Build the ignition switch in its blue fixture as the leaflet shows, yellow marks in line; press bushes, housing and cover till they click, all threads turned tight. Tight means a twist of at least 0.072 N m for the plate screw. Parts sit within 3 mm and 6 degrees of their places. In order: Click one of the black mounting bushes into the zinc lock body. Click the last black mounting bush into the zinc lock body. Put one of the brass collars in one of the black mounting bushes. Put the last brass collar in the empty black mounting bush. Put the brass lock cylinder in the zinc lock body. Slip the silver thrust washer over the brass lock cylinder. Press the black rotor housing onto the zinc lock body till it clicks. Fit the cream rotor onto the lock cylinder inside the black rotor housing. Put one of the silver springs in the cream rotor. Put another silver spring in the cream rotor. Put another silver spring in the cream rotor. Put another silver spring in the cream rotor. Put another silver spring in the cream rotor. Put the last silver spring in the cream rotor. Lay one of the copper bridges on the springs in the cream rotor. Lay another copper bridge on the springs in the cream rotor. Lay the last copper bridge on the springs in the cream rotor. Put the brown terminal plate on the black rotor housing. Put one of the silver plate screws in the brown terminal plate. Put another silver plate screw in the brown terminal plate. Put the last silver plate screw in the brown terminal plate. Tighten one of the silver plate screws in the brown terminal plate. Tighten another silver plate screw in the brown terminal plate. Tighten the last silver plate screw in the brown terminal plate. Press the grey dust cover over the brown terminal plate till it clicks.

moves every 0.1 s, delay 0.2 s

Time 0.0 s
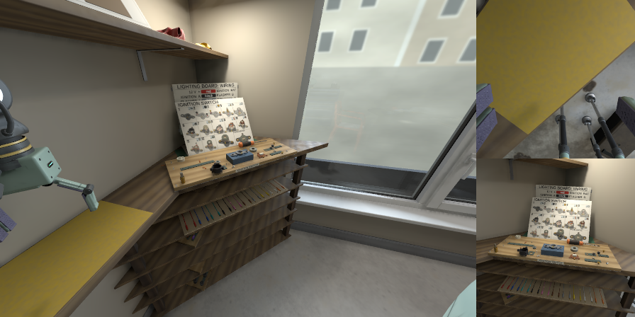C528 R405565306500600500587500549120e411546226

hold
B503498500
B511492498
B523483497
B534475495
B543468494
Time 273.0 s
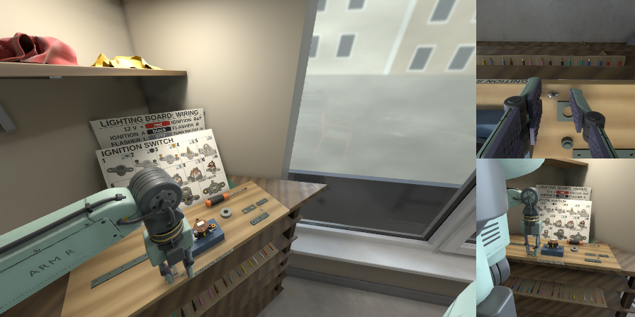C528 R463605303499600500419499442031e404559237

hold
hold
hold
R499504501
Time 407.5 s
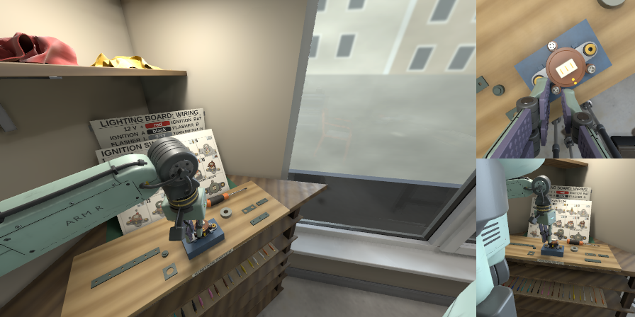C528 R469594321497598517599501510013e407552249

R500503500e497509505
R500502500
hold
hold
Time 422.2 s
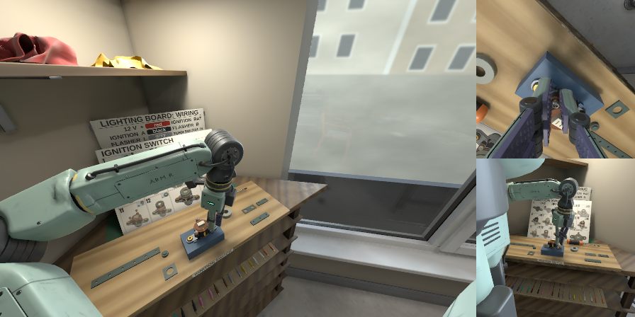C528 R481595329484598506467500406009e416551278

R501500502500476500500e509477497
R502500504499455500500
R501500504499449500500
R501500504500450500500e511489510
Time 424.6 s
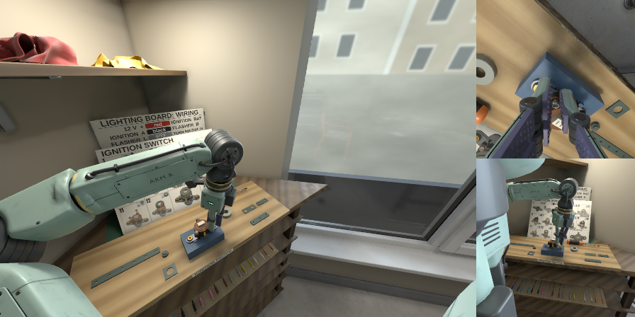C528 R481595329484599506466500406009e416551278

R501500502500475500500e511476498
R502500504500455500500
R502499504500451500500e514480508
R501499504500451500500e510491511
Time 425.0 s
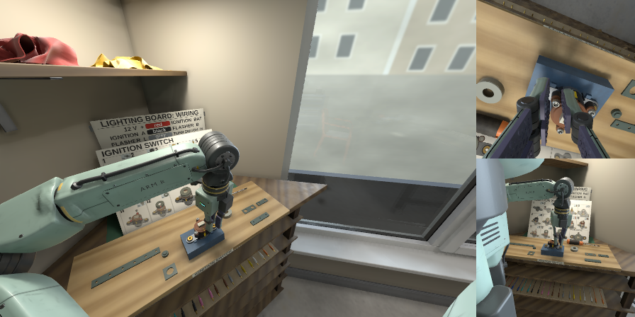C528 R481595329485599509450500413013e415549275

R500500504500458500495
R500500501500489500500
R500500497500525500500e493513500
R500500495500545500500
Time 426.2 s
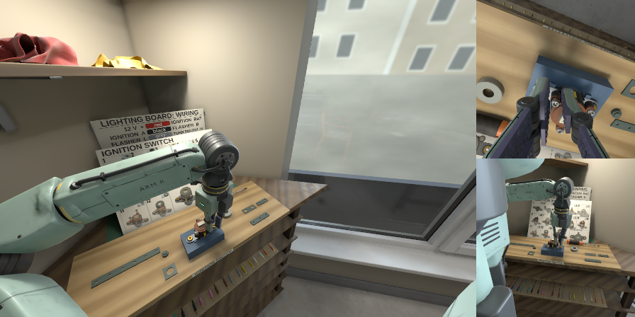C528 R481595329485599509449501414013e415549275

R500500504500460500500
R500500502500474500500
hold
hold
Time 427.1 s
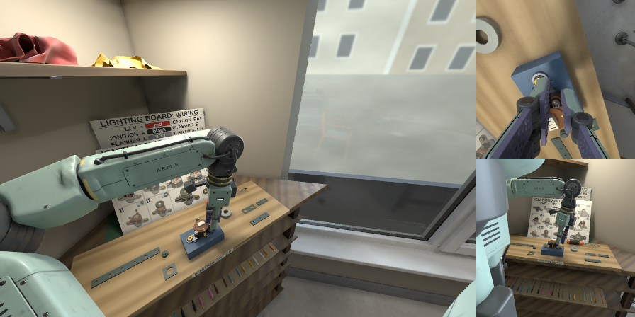C528 R481595331483598497521500402013e420542278

R499500496500544500500
R499500496500547500500e487525498
R498500496500548500500e488521494
R498500497500542500504e491508487
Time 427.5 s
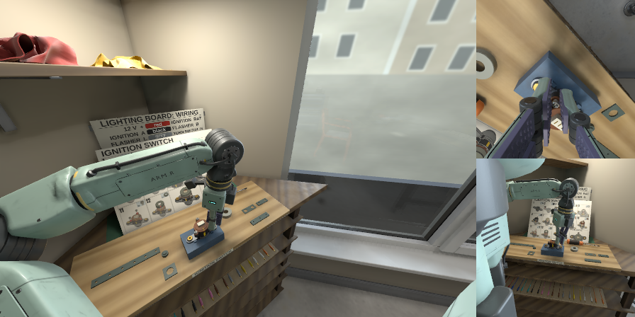C528 R481595330483598505474500403009e417548278

R499500499500511500500
R501500502500475500500e510477498
R502501504499454500500
R502500505499450500500e515479509
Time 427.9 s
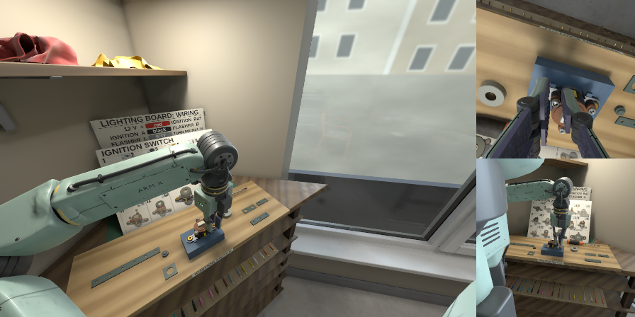C528 R480595329486598511442501418013e414552275

R501500504500451500500e511490511
R500500504500458500495
R500500501500490500500
R500500497500525500500e493512500
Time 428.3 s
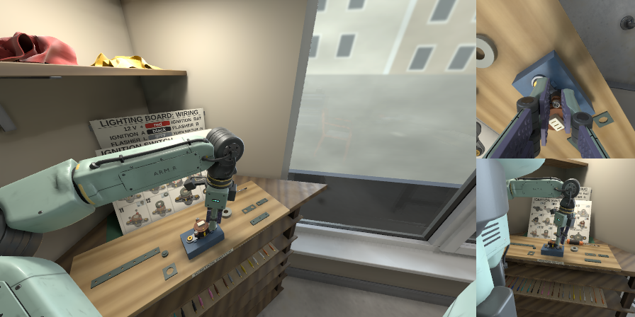C528 R481595330483598499508500400013e419544277

R500500495500545500500
R499500496500548500500e487526499
R498500497500549500500e487522493
R498500497500543500504e490508486
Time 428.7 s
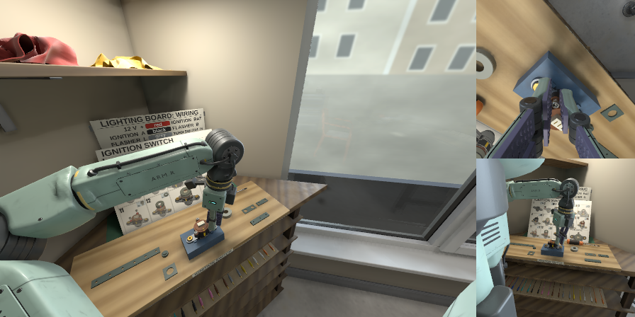C528 R481595330483599504475500403009e417548278

R500500499500511500500
R501500502500475500500e509477498
R502500504500455500500
R501500504500450500500e514480507
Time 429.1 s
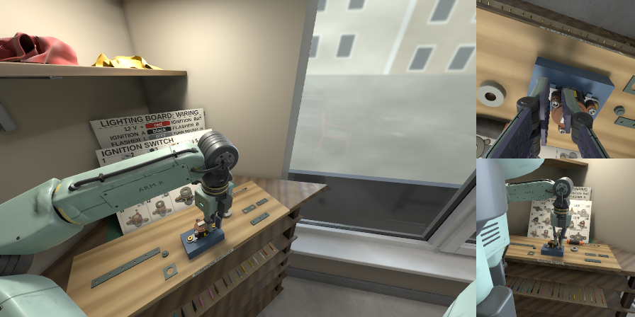C528 R481595329486599510442500418013e414552275

R501500504500450500500e511490510
R500500504500457500495
R500500501500490500500
R500500497500524500500
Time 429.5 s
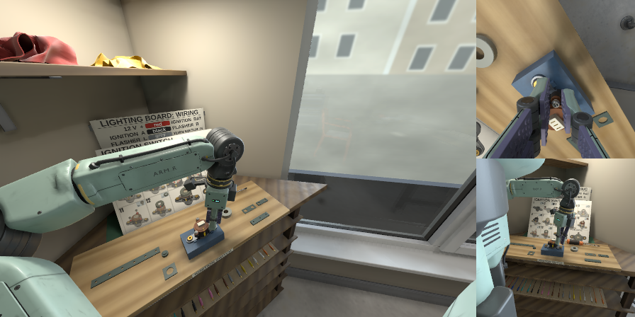C528 R481595330483598499508500400013e419544277

R500500496500546500500e488522500
R499500496500550500500e487524498
R498500496500549500500e487521493
R498500497500543500504e490510487
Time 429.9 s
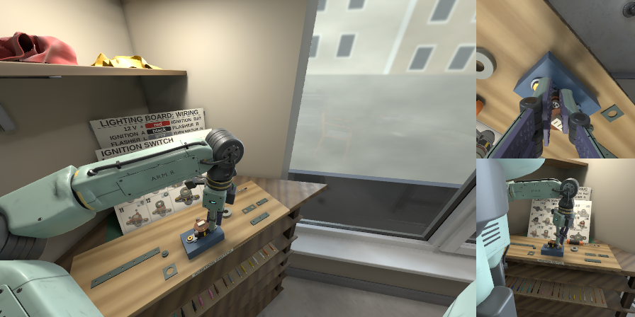C528 R481595330483598504475500403008e417548278

R499500500500511500500
R501500502500475500500e509477498
R502500504500455500500
R502500504500451500500e514480508
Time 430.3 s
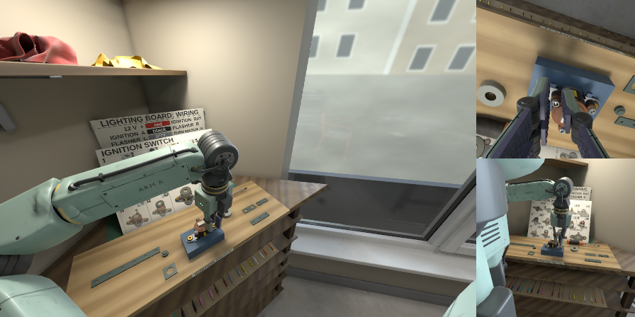C528 R481595329486599510443500418013e414552275

R501500504500450500500e511490510
R500500504500457500495
R500500501500490500500
R500500497500526500500e493513501
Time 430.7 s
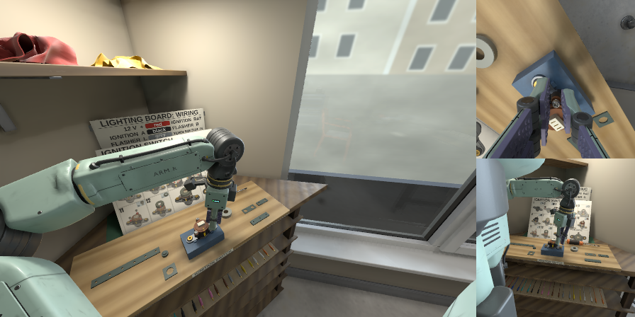C528 R481595331483598499508500400012e419544277

R499500496500545500500
R499500496500549500500e486526498
R498500496500549500500e487522493
R498500497500544500504e490509486
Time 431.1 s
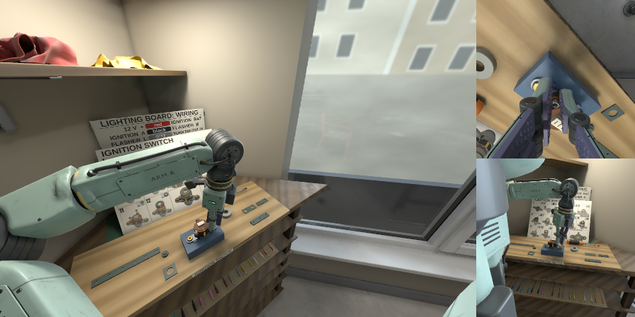C528 R481595330484599506467500406008e416550278

R500500499500510500500
R501500502500474500500e510476498
R502500504500455500500
R501500504500451500500e514480508
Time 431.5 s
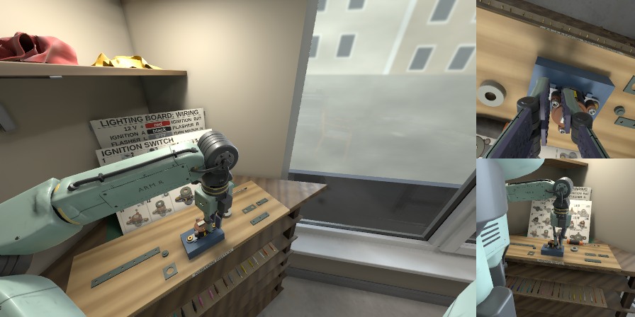C528 R481595329486598510443501418012e414552275

R501500504500450500500e511490511
R500500504500457500496e507498511
R500500501500489500500e500509508
R500500497500526500500
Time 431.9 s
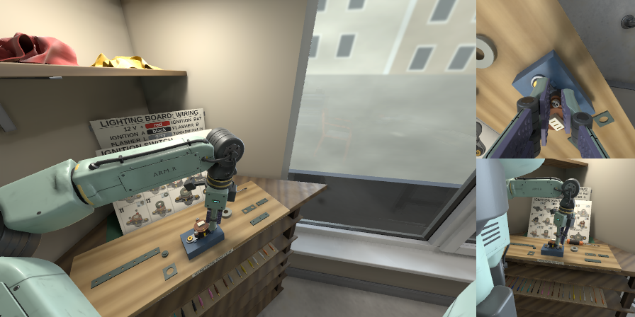C528 R481595331483598499508500400012e419544277

R500500496500546500500e488525501
R499500496500549500497e488522497
R498500496500550500500e489512488
R498500497500543500504e490509487
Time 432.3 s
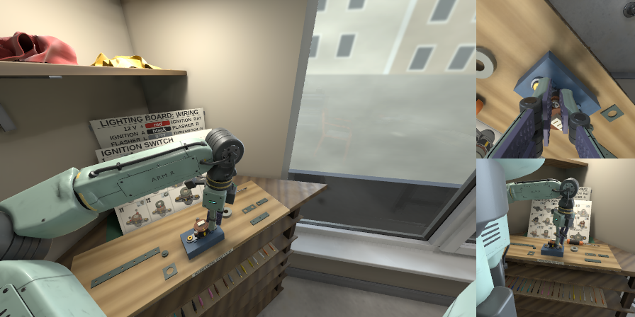C528 R481595330483598504475500403009e417549279

R499500499500511500500
R501500502500475500500
R502500504499455500500e515471504
R502500504500451500500e516470502
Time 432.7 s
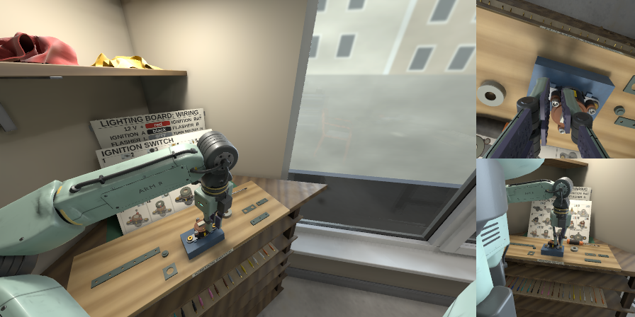C528 R480595329486598510443501418013e413553276

R501500504500450500500e513479504
R500500504500457500495e507496509
R500500502500489500500
R500500498500525500500
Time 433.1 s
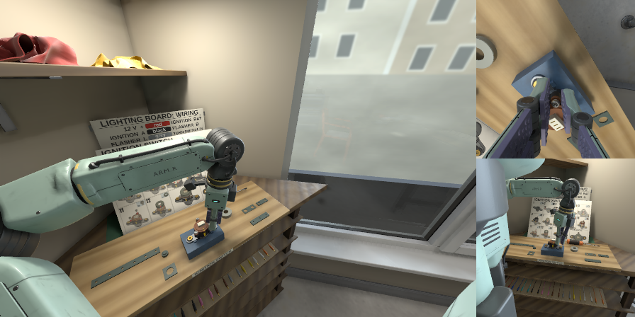C528 R481595330483598499507500400012e419543277

R500500495500546500500
R499500495500549500500e487523496
R498500496500549500500e489510487
R498500497500543500504e490508486
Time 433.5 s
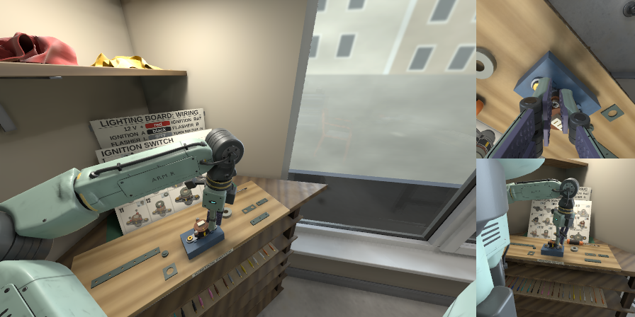C528 R481595330483599504475500403008e417550280

R500500500500510500500
R501500502500475500500
R502500504500455500500e515471503
R501500504500451500500e516470501
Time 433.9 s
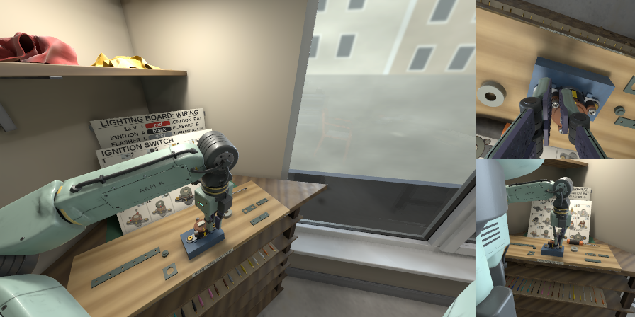C528 R481595329485598509450500414008e415551276

R500500504500453500500e513480504
R500500504500459500500e506497509
R500500503500474500500e502503508
R500500501500490500500
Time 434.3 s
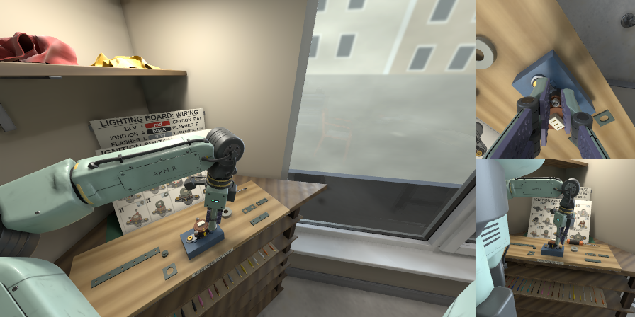C528 R481595330483598499506500400012e419543277

hold
hold
R500501498500517500496
R500501497500533500500
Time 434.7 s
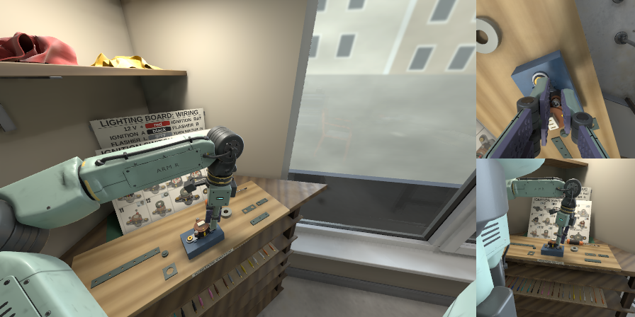C528 R481595331483598496521500402012e420544279

R500500496500544500500e489521500
R499500496500547500500e489518495
R498500496500549500497e489511487
R498500497500543500504e490511488
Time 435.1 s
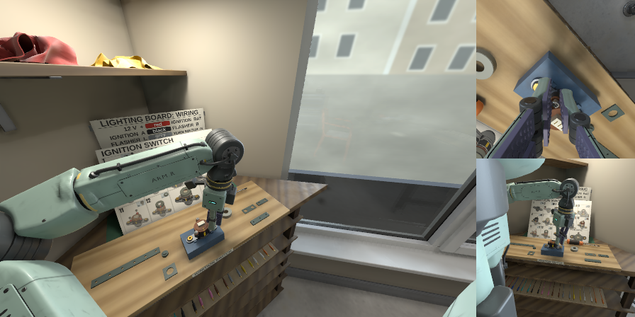C528 R481595330483598504475500403009e417550279

R500500500500510500500
R501500502500475500500e508482501
R502500504500455500500
R502500504500452500500e515471501
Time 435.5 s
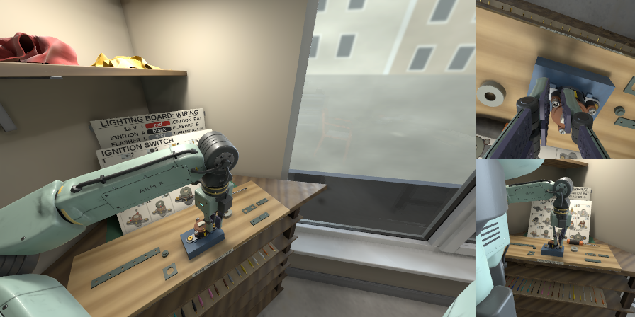C528 R481595329486599510444500417013e414554276

R500500504500450500500e512486508
R500499504500456500495e507496509
R500500501500489500500e499508507
R500500498500525500500
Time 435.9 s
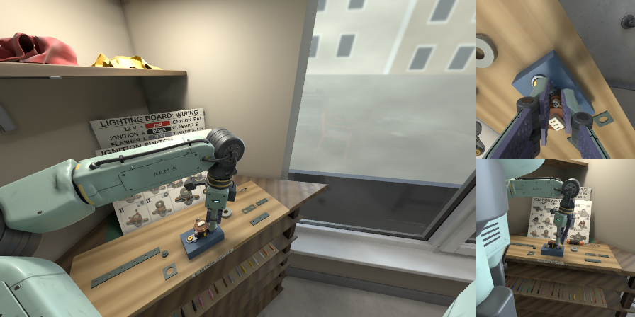C528 R481595331483598499508500400013e419544277

R500500496500546500500e488523500
R499500496500550500500e488521496
R498500496500550500500e489511487
R498500497500542500504e490510488
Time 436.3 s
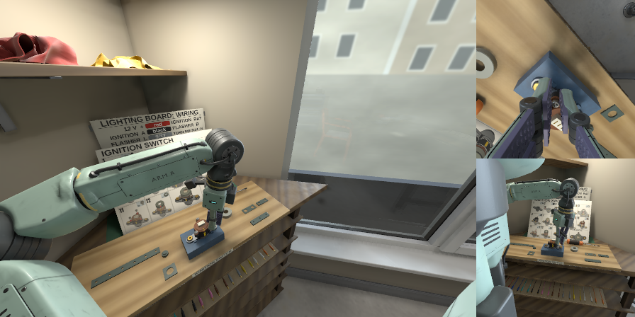C528 R481595330483598504474500403008e417550279

R500500499500510500500
R502500502500475500500e508483501
R502500504500455500500
R501500504500451500500e516471502
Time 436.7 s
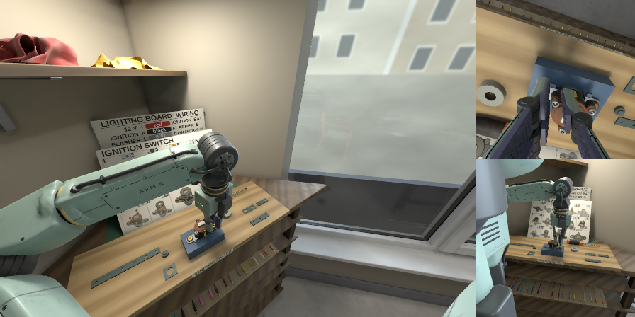C528 R481595329486599510443501418013e413554276

R500500504500450500500e511485508
R500500504500457500495e507495509
R500500501500490500500
R500500498500525500500
